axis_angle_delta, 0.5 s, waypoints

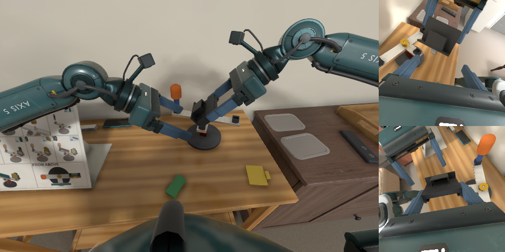R 419 -99 264, 9 69 -72, 97 -23 -9, 84. L 396 -15 241, 5 -81 -59, -99 -11 7, 104. Base. Head -6 43. Camera 112 -8 488, 73 -7 -68, -10 -100 0

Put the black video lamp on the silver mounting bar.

right position: 4.1 -4.8 -1.4; rotation: -0.28 0.39 -0.88 39.1; gripper: 7.4
left position: -3.5 1.9 -9.9; rotation: 0.73 0.36 0.59 39.3; gripper: 6.3
base: 0.0 0.0 0.0
head: 0.1 0.0
